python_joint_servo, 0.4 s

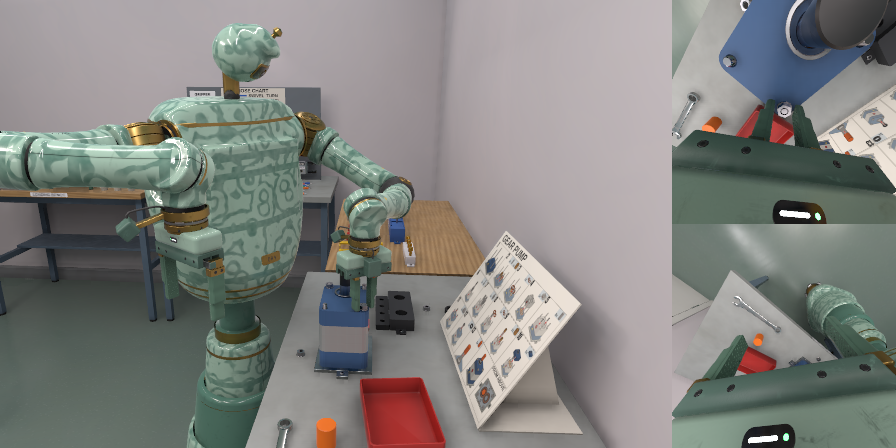R joints 117 77 -114 124 -119 105 -77, 352 -354 293, 1 0 -100, -100 0 -1, 110. L joints 63 16 -76 97 104 -121 -86, 404 28 163, 0 -1 -100, 39 92 0, 26. Torso joints 466. Base. Camera 960 -741 621, -61 74 -28, 77 64 0
right.servo_j([2.042, 1.342, -1.995, 2.160, -2.074, 1.826, -1.350])
right.gripper.move(0.110)
left.servo_j([1.106, 0.282, -1.323, 1.701, 1.822, -2.114, -1.493])
left.gripper.move(0.026)
torso.move(0.466)
base.move(0.000, 0.000, 0.000)

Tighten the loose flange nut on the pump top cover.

right.servo_j([2.039, 1.341, -1.996, 2.160, -2.074, 1.822, -1.348])
left.servo_j([1.170, 0.293, -1.403, 1.697, 1.832, -2.025, -0.653])
torso.move(0.467)
